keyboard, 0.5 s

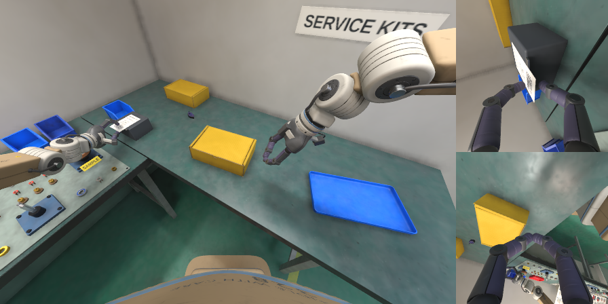R 120 359 301, -40 91 14, -5 13 -99, 0, tips 0 -6 146, 0 7 147. L -515 455 551, 4 37 93, -18 92 -36, 22, tips 0 20 146, 0 -19 147. Base. Head 0 48. Camera 1330, 0 75 66, 100 0 0

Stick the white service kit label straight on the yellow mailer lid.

R> thumb 0 -1 0 L> a1 r2 s1 x17 thumb 0 -7 0 index 0 6 0
